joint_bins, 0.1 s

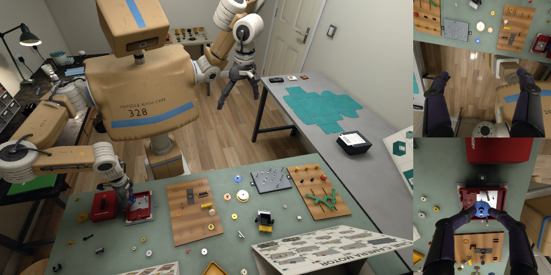R joints 91 28 -111 122 -72 -10 17, 287 -201 100, -1 1 -100, -97 25 1, 20, tips 0 -18 146, 0 19 147. L joints 165 28 -129 105 -84 61 -123, 298 282 478, 0 0 -100, 0 -100 0, 126, tips 0 75 146, 0 -74 147. Torso joints 586. Base. Camera 794 -52 888, -65 27 -71, 39 92 -1

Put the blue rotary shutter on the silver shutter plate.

123 121 124 123 132 123 128 11 128 128 128 128 128 128 128 128 128 128 128 128 128 255 128 128 128 128 128 128 128 128 128 128
